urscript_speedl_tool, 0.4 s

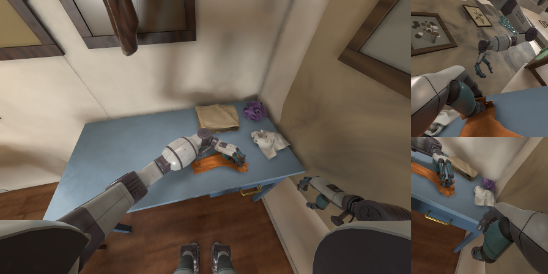R 446 639 167, -1 100 0, -3 0 100, 46, tips 21 25 153, 30 91 155, 6 91 155. L 190 701 358, 63 70 -34, -62 71 32, 0, tips 20 -43 154, 30 -64 155, 6 -64 155. Base. Head 0 52. Camera 1541, 0 79 61, 100 0 0

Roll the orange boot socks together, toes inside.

speedl(in_tool([0.000, 0.000, 0.000, 0.00, 0.00, 0.00]), a=5) # right
rq_move(156) # right
set_thumb([0.000, 0.000, 0.000]) # right
set_index([0.000, 0.000, 0.000]) # right
set_middle([0.000, 0.000, 0.000]) # right
speedl(in_tool([-0.001, -0.010, 0.000, 0.00, 0.00, 0.00]), a=5) # left
rq_move(255) # left
set_thumb([-0.004, 0.048, 0.013]) # left
set_index([0.003, -0.054, 0.012]) # left
set_middle([0.000, -0.031, 0.005]) # left
set_base([0.000, 0.000, 0.000])
set_head([0.00, 0.00])
